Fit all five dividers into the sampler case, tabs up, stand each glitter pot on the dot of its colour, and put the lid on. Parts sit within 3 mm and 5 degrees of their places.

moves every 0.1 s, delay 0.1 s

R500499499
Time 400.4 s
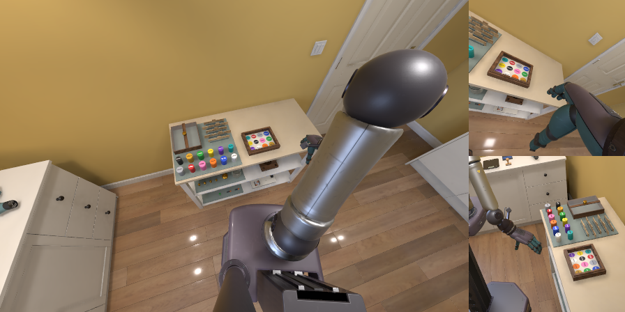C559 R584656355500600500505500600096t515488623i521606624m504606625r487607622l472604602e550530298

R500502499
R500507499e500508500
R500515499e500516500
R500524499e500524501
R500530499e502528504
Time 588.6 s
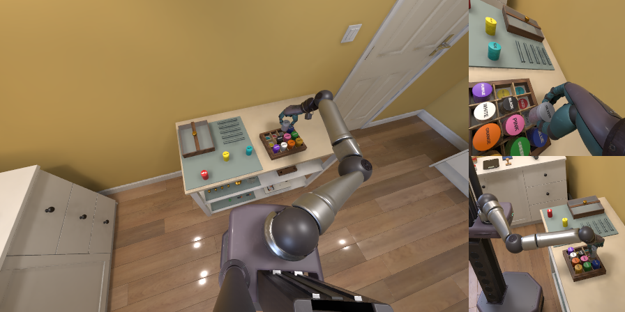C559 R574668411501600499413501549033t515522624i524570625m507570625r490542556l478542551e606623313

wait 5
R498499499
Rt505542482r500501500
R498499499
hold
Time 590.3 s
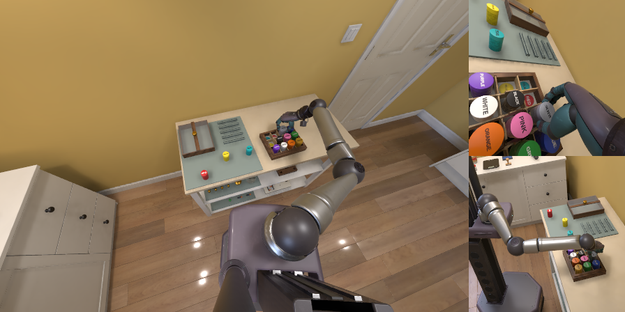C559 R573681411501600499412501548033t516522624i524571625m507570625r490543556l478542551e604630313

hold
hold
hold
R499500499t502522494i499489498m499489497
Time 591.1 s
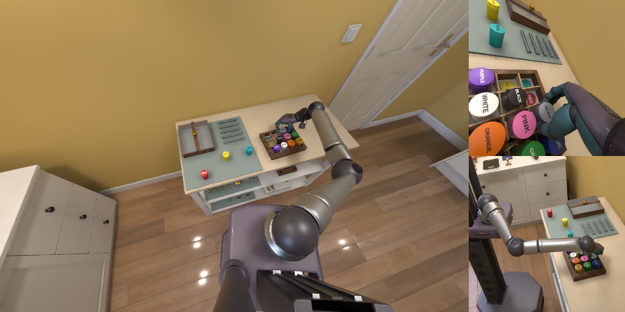C559 R573684411501600499412501548038t516519624i524572625m507572625r490543556l478542551e604631313

Rm500508500r500500504l501498505
Ri500502500m500503500r500499504l500499503
Rt500499500l501499505
R500492499t500502500r500497504l501499504
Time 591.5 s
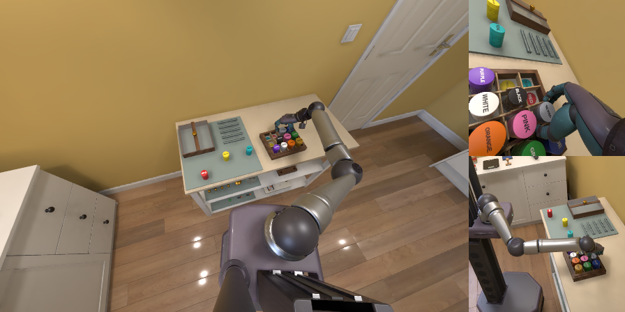C559 R573684411501600499412501548051t515513624i524579625m507579625r490542560l478540555e604631313

R500481499r500498504
R494469496i500501500r500499504l500500502
R485462492e507485496
R470467484l500500501e509489491
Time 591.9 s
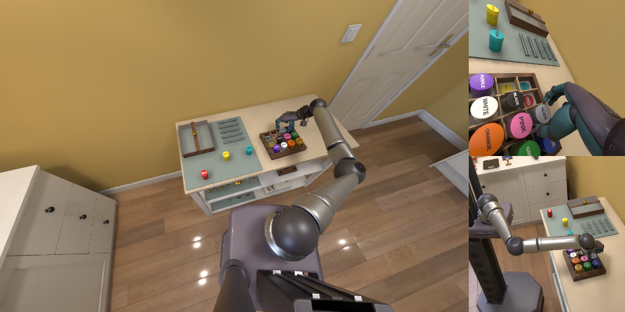C559 R572678410501600499412501548049t516515624i524578625m507579625r490540565l479539559e604629313

R455478477r500500501e509496488
R443491471500501500500e508502487
R437497468e506504489
R436499467e503504494
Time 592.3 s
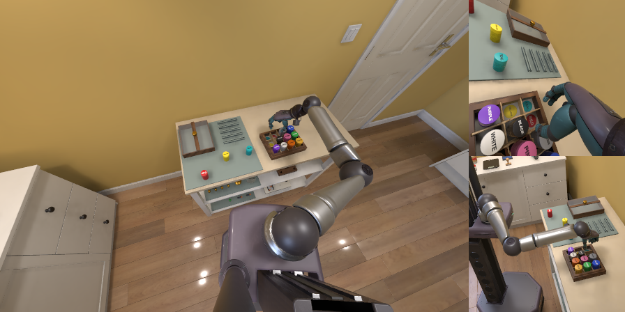C559 R557671403501600500413501549049t516515624i524579625m507579625r490540566l478539559e608627309

R436499467e502502496
R436499467500501501500e500501500
R436500467e498498504
R437499467e495497509
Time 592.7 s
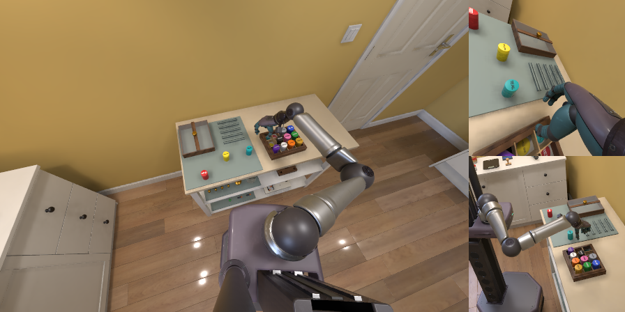C559 R536671393501600500413501550049t516515624i524579625m507579625r490540566l478539559e608627308

R436499466e492497513
R436499467e489497517
R437500467501501500500e487494520
R437500467e481495525
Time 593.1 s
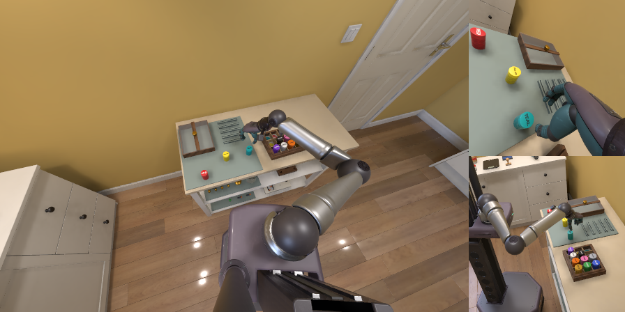C559 R515671382501600500413501550049t516515624i524579625m507579625r490540566l478539559e606626312

R437499467e479495527
R440500468500501501500e475498528
R447503472e475500526
R460507479e479503520
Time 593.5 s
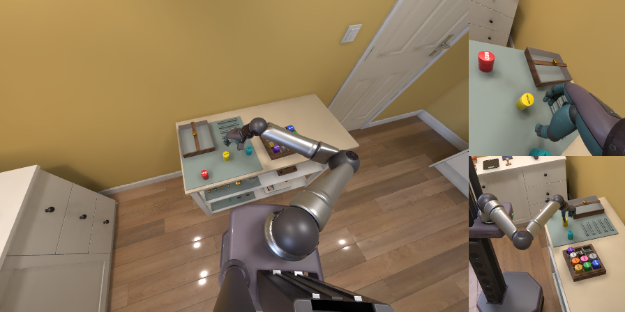C559 R494671372501600500414501551049t516515624i524579625m507579625r490540566l478539559e600624321

R476511487e487507511
R489512493
R497510497
R500507498
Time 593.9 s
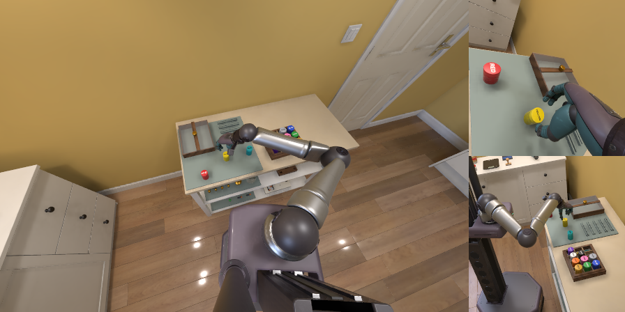C559 R486675367500600500414500551049t516515624i524579625m507579625r490540566l478539559e594626326

hold
hold
R500500499
hold
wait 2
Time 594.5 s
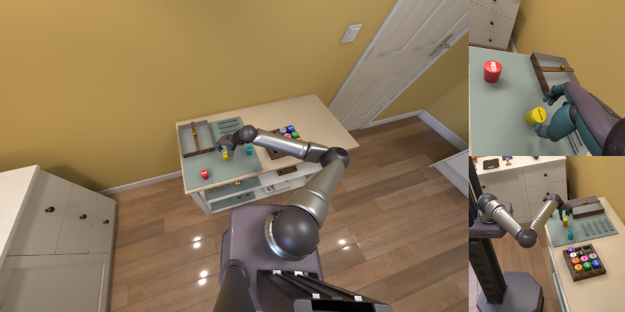C559 R486676367500600500414500551049t516515624i524579625m507579625r490540566l478539559e594627325

hold
R501500499
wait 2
R501506499
R502512498t499505500i500495500m500495500
R502517498
R501516499t500505500i500495500m500495500e501512496
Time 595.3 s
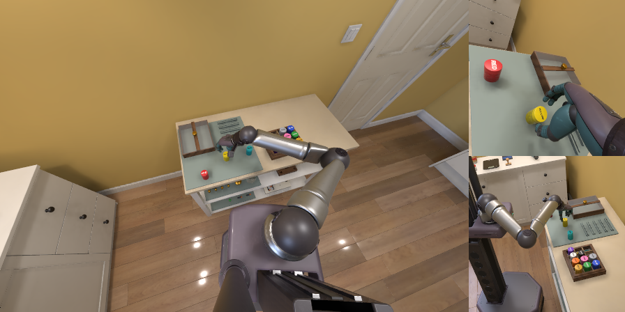C559 R486678367500600500414500551047t515516624i524578625m507577625r490540566l478539559e594627325

R500511499t500504500i500495500m500495500
Rt500504500i500495500m500495500
Rt500504500i500495500m500495500
Rt500504500i500495500m500495500
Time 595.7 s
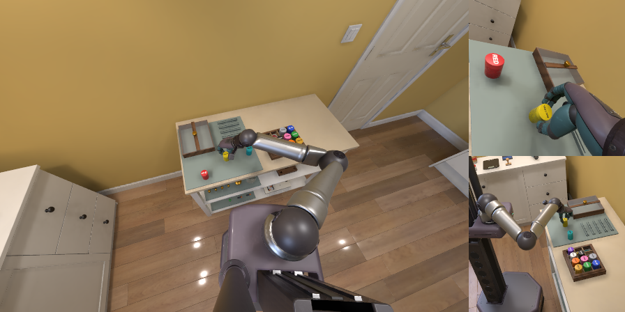C559 R486682367500600500414500551034t515522624i524571625m507570625r490540566l478539559e594630324

Rt500499500i499497500m499500500
Rt501516496i499493498m499493497r500500499l501500499
Rt503532489i498486495m499486494r500500497l501500497
Rt505543481i497480493m500481491
R500493499t505541482r500500497l501500497
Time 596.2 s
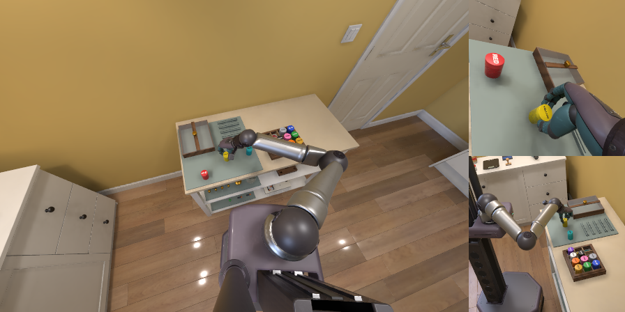C559 R486683367500600500414500551028t515524624i524568625m506567625r490540565l479539558e594630324

R500481499i497478492m499480491r500500497
R502465500l500500498e501482504
R504450501r500500497l500500498e505475503
R516450505e511475496
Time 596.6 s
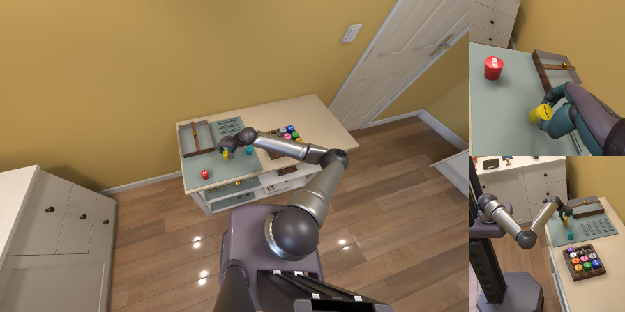C559 R486678367500600500414500551026t515526624i524568625m505567625r490540561l479540555e595627325

R535462511500499500500r500501497l500501498e522482483
R553478517e528493472
R564490522e531501465
R568496523499499500500r500501499l500501498e529504464
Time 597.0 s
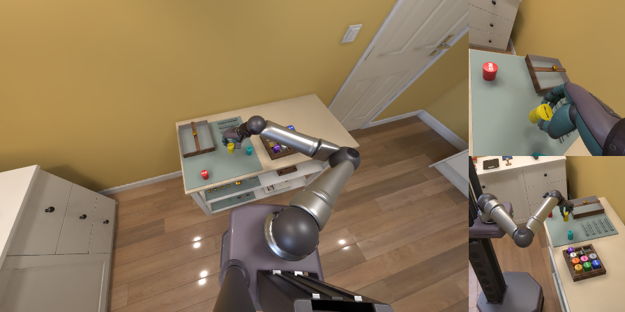C559 R496664370500600500414500551026t515526624i524568625m504567625r490540558l479540553e600621321

R569499524e524508466
R569499524e520508469
R569499523500499500500t504540482r499501499e516506473
R569499523500499500500e512505478
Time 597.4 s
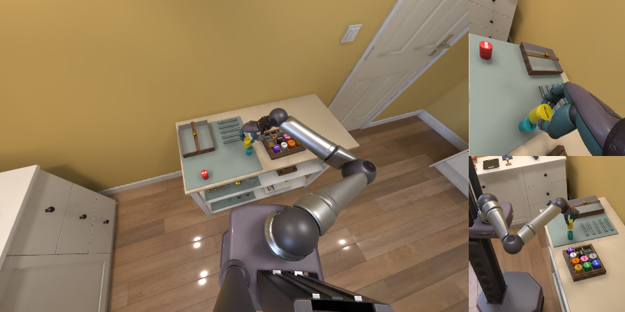C559 R518663379500600500413500550026t515526624i524568625m504567625r490541557l478541551e609623309

R569499523e509505482
R565499522499499500500r500502499e506504487
R559500520e504502492
R547501516e502501496
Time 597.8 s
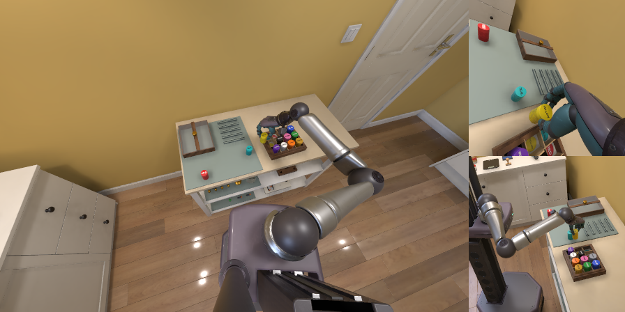C559 R541663387500600499413500549026t514526624i524568625m504567625r490542556l478541551e612625302

R532505511
R518506505
R507506502
R502505500
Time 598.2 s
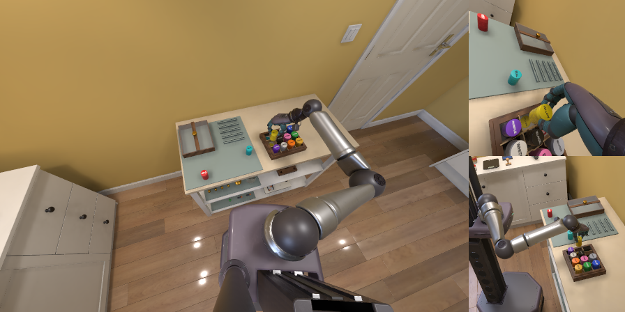C559 R554665391500600498413500549026t514526624i524568625m504567625r490543556l478541551e613626300

hold
R499502499
hold
hold
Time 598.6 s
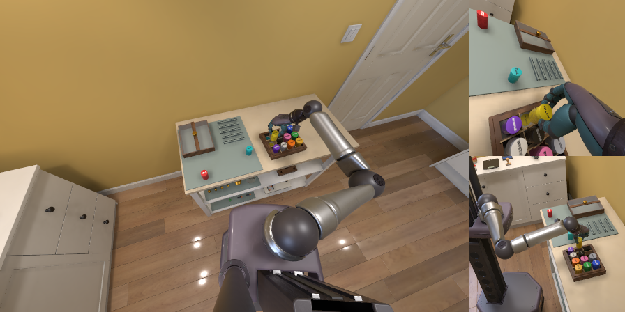C559 R555666391500600499413501549026t514526624i524568625m504567625r490543556l478541551e613626300

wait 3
R499499499
hold
hold
R499511499i496477492m501480492
R499522499500499501500
R499534499e496520497
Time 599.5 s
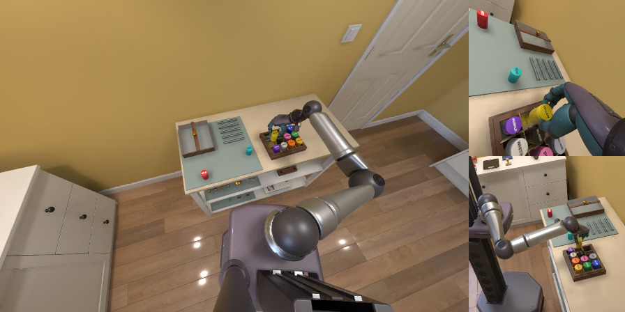C559 R555667391500600499413501549026t514526624i524568625m505567625r490543556l478541551e613627300

R500536499e495522497
R500532499e496519497
R500524499e497513498
R499514499
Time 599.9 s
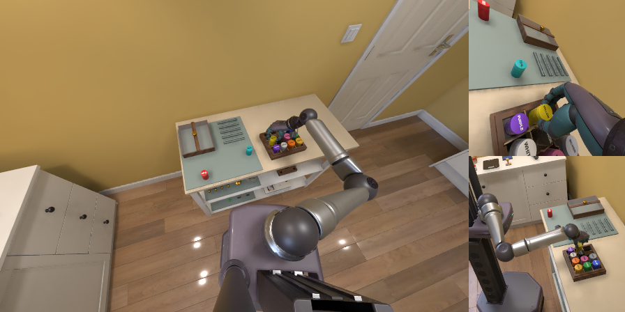C559 R555679391499600498412500548026t514526624i524568625m506567625r490543556l478541551e612633299

hold
hold
hold
Rt503522493i498488496m500489496
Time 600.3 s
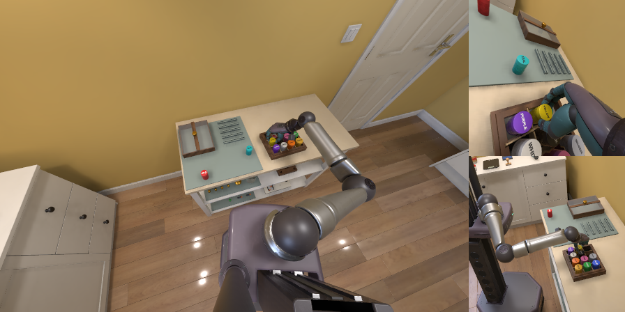C559 R555682391499600499412500548026t514526624i524567625m506567625r490543556l478541551e611635299

Rt501500500i500499500m500499500
Rt500498500i500502500m500502500
Rt500496500i500504500m500504500
Rt500492500i500509500m500509500r500499502l500499501
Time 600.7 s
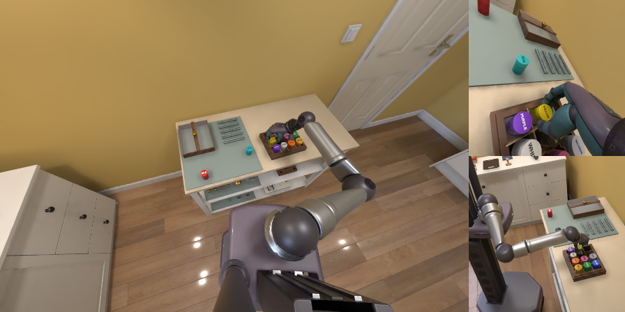C559 R555682391499600499412500548031t514523624i524570625m506569625r490543556l478541551e611635299

R500500499t501492500i499508500m500508500r500496504l501498505
Ri500503500m500503500r500499505l500499504
Rt501499501i500499500r500499503l500499503
R499493499t500498501i500502500m500502500r500501504l501499504
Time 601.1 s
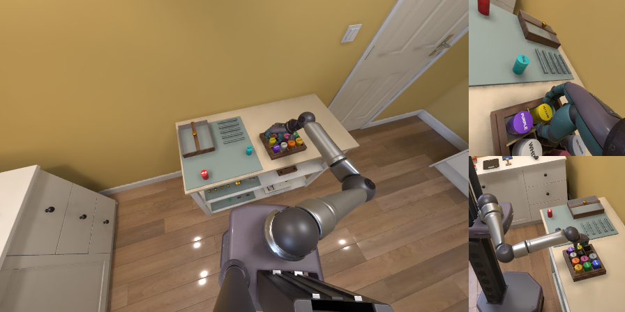C559 R555682391499600498412500548046t515516624i524577626m506577626r490541560l478540555e611635299

R499481499t500499500l501499504
R492472495i500502500r500501503e503487502
R481468489r500500502e504486500
R465473480l500500501e503491499
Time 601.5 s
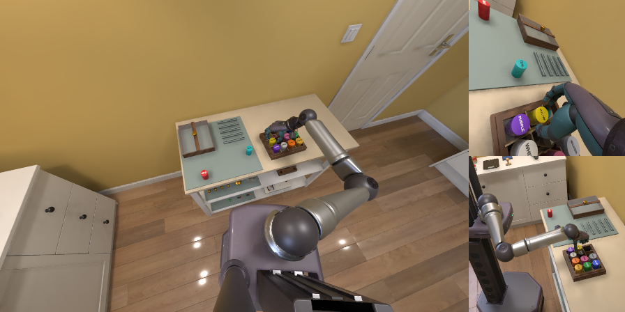C559 R553676391499600498412500548049t515515624i524579625m506579626r490542564l479539559e612632299

R452483473501501499500r500499501e502493500
R443493468r500499501e500496502
R439498466e499496505
R438499465e496497510
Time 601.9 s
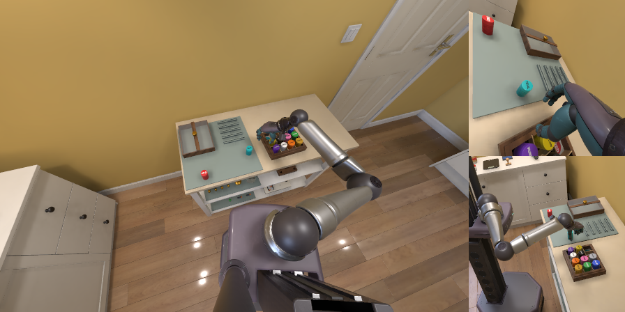C559 R538671382500600499413500549049t515515624i524579625m506579626r490541566l478539560e613630299

R437499465e493497515
R438500465500501501500e490497519
R437500465e487497523
R438500465500501500500e483498528
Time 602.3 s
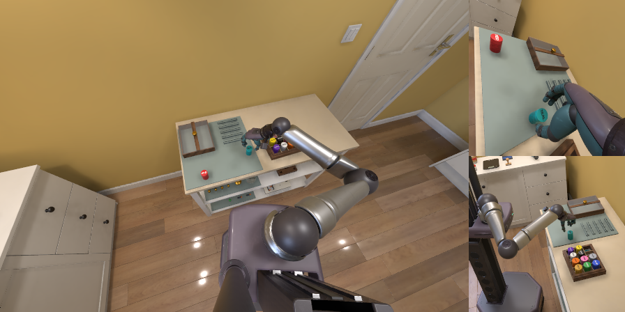C559 R517671371500600499413500549049t515515624i524579625m506579626r490540566l478539560e611628304

R438499464e479498532
R438499465e474500536
R438499465501501500500e470501538
R438500465e464504540
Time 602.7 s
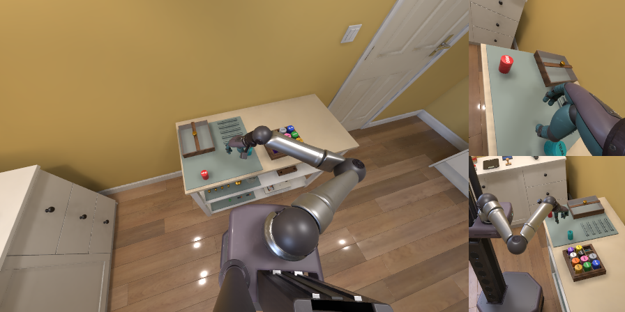C559 R496671360500600499413501550049t515515624i524579625m506579626r490540566l478539560e604627314

R438499464e458505541
R438499464e450505542
R439499465e443503541
R442501467500501500500e443504537
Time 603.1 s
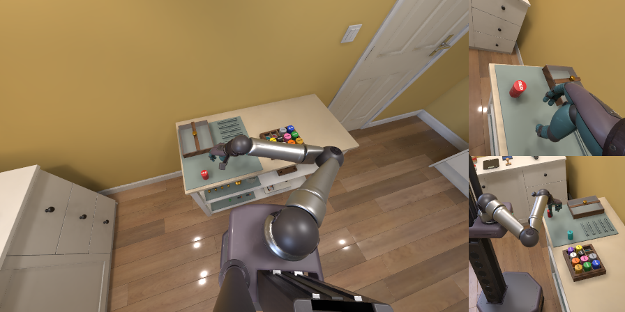C559 R475671348501600500414500550049t515515624i524579625m506579626r490540566l478539560e591628328

R449503471e446507529
R462507478
R478511486
R491512493
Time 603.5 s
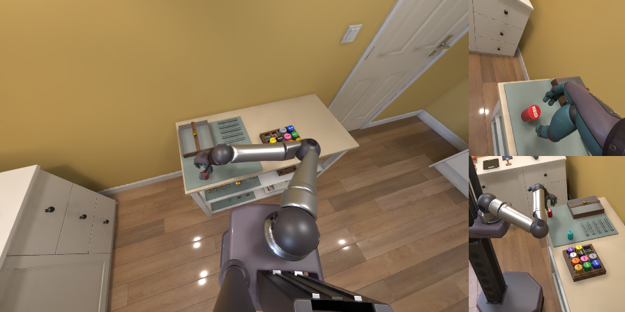C559 R459673339501600500414501551049t515515624i524579625m506579626r490540566l478539560e573630339

R498510497
R500507499
R500504499
hold
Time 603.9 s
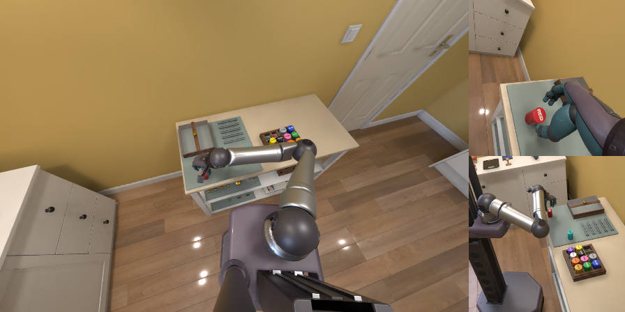C559 R458676339501600500414501551049t515515624i524579625m506579626r490540566l478539560e570632339

hold
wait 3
R502499499
hold
hold
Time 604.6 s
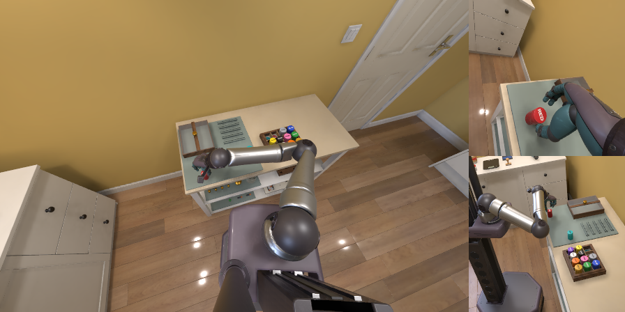C559 R458677338501600500414501551049t515515624i524579625m506579626r490540566l478539560e570633339

hold
R502508499
R503516499501500501500t500505500i500495500m500495500
R503521499e505515493
R502520499i500495500m500495500
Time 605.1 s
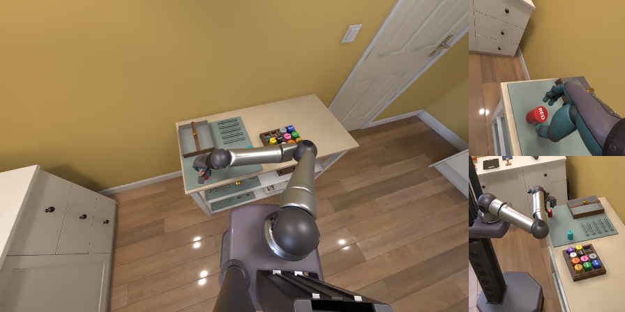C559 R458679338500600500414500551047t515516624i524577626m506578626r490540566l478539560e571634339

R501514498t500504500i500495500m500494500
Ri500495500m500494500
R501502499t500504500i500494500m500494500
Rt500504500i500494500m500494500
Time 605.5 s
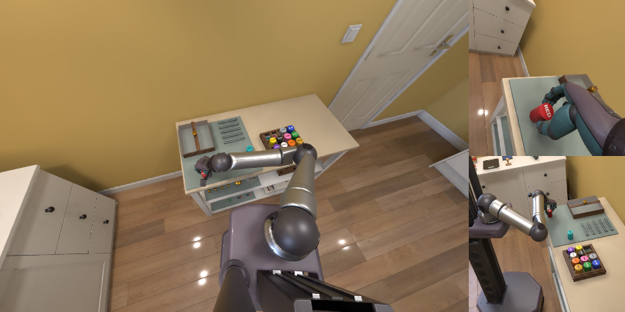C559 R458684338500600501414499551034t515521624i524570626m506570626r490540566l478539560e572637337

Rt501500500i500499500m500499500
Rt501516497i499493498m500493497r500500499l500501499
Rt503532489i498485495m500486493r500500497l501500497
Rt505542482i497479493m499480491l501501497
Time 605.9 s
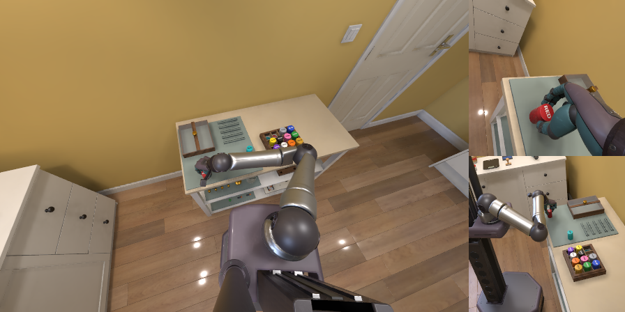C559 R458684338500600501414499551030t515522624i524567626m506567626r490540565l478539559e572637337

R501493499i497480492m499481491r500500497
R501482499t505541482i496477492m499479491r500500497l501500498
R501467499l500500498e498484506
R502454500r500500497l500500498e498477508
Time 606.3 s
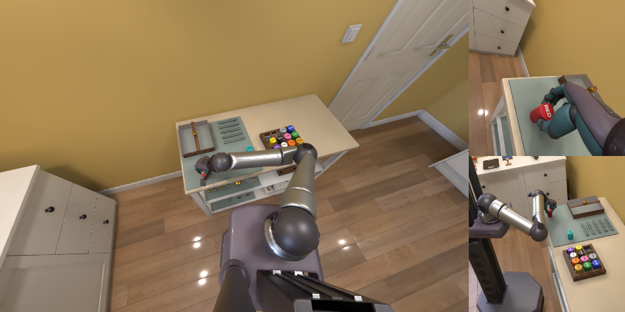C559 R459682338500600500414499551027t515525624i524568625m505566625r490540562l479540556e572636337

R511452506e508476503
R527461517t504541482r500501497l500501498
R542475527
R552487534e553491471
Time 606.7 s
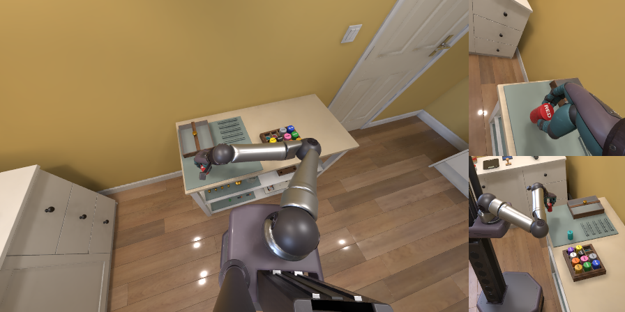C559 R462668340500600501414499551027t515525624i522568626m504566625r490541559l479540554e575629339

R557494536499499500500r500501498l500501498e552497465
R558498537e549501462
R558498538e544500462
R558499538t503541482i498476491r499501499e537500464
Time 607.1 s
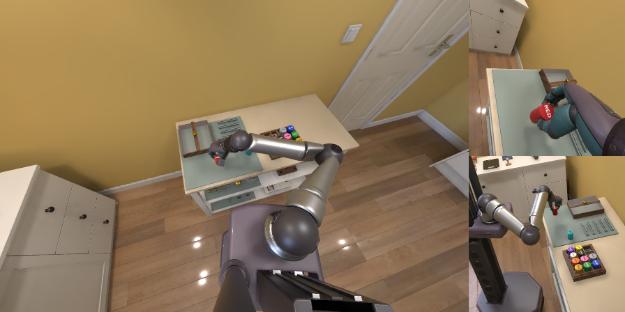C559 R479665352500600500414500551027t515525624i522568626m504566625r490542556l478541551e592626328

R558499538e532501466
R558500537e527503468
R557499537e522503472
R557499538500499500500e518501476
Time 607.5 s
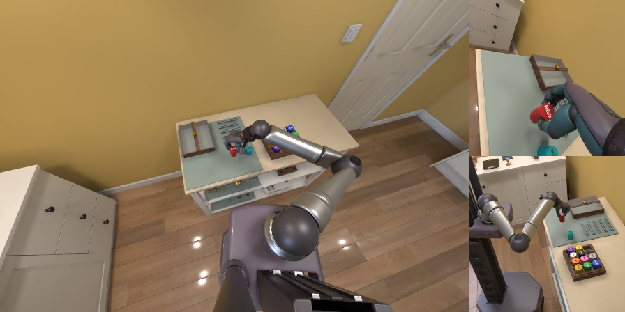C559 R499665365500600500414500550027t514525624i523567626m504566625r490543556l478542551e603627316

R557499538e513501481
R558499538e510503484
R558499537e507503488
R558499537e504501493
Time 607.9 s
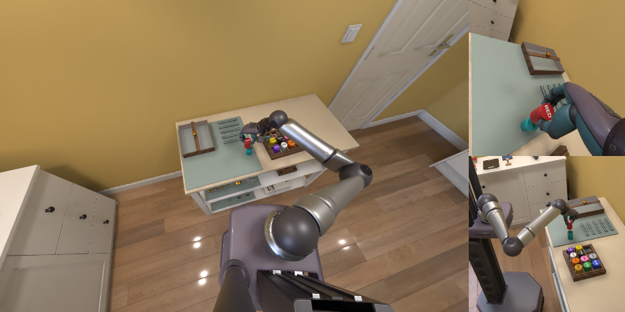C559 R518665378499600500413500550027t514525624i523567626m504566625r490543556l478542551e608628308

R557500537e502501496
R557499538501499499500e499501501
R557500538
R557499538
